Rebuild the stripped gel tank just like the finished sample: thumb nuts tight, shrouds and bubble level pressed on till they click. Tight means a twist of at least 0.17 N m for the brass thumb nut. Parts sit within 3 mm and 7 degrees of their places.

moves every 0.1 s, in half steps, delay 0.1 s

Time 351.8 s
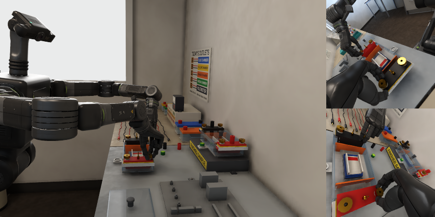C512 R490598472500600500559500580015t511531624i524562625m505562625r490542556l478541551e440540383 L483597534500600500516500599028t515475624i524432626m507431625r490460566l479461560e422547591

Rt500499500i500501500m500502500 L494498500t500496499i499502499m500502499
Rt501499500i500502500m500502500 Lt501488496i499504498m499503498r500499498l500500498
Rt501498500i500503500m500503500 Lt503477491i498508496m499507496r500500497
Rt503493500i500507500m500506500r500499504l500499502 L498498499500506500500t504473489i498511496m499510495l501500497
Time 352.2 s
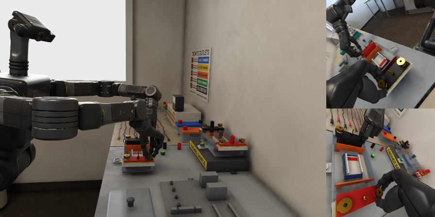C512 R490597472500600500560500580020t510529624i524564625m506565625r490542556l478541551e440540383 L482598534500600500516500599018t515470624i524438625m506437624r490460565l478461559e421547591

Rt504492500l501498505 L498496499500518500500i498511496r500500497
Rt504495500r501497504 L499496496500530500500t503475490i498513496m500512495r500500497l501499498
Rt502499500m501502500r500499505l500499502 L499496496500534500500r500500497l501500498
Rr500500504l500500502 L497496497500536500500t500475491m500511496r500500497l500500498
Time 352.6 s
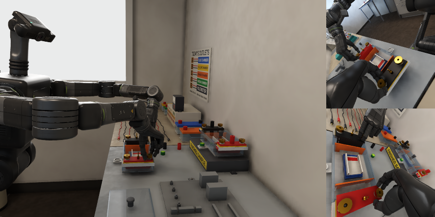C512 R490597472500600500560500580033t514522624i524570625m506570625r490540561l479539556e440540383 L482598534500600500528500596016t518468624i523437625m506438624r490460561l479460556e423547589

Rl500500502 L496496499500536500500e522494467
Rt501500500r500500502 L496496499500536500500t498474490r500499497l500500498
Rr500500502l500500502 L496496499500534500500
L496496499500528500500m500508497l500499498
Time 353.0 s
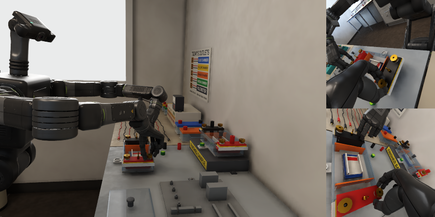C512 R490597472500600500560500580033t515523624i524570625m507571625r490540565l478539558e440540383 L483598534500600500549500587015t517469624i523437625m506440624r491460558l479460554e427547583

hold
Rl501500501 Lt498474489i498515494m500506497r499499499
hold
Lr499499499l500499499
hold
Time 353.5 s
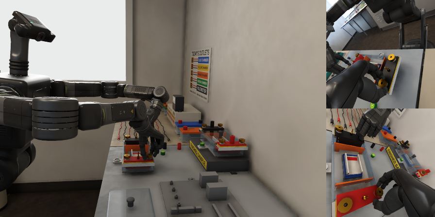C512 R490597472500600500560500580033t515522624i524570625m507571625r490540566l479539559e440540383 L482598534500600500557500582015t517468624i523436625m506440624r490458557l478459552e429547580

hold
Lt497475490r500498499
R496500501
hold
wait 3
